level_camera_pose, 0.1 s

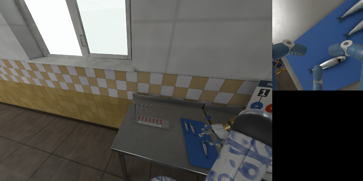R 452 599 346, -50 85 15, 86 47 19, 41, tips 0 -29 132, 25 14 132, -25 15 132. Base. Camera 1579, 0 54 84, 100 0 0
R613650337450585515586547519041t500500500i500500500m500500500 B500500500

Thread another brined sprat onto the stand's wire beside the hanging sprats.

R617654329468594510594533497041i499500500
